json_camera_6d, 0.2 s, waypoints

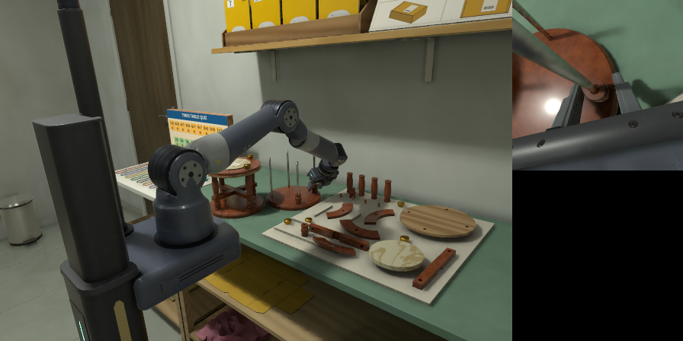R 242 67 1494, -21 56 80, 92 -17 36, 41. Base. Camera 583, -7 -95 -31
{"arm": {"position": [0.242, 0.067, 1.494], "rotation": [-0.337, -0.813, 0.476, 0.919, -0.172, 0.356], "gripper": 0.041}, "base": [0.000, 0.000, 0.000]}

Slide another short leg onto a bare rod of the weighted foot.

{"arm": {"position": [0.246, 0.060, 1.481], "rotation": [-0.330, -0.813, 0.479, 0.922, -0.169, 0.348], "gripper": 0.041}, "base": [0.000, 0.000, 0.000]}
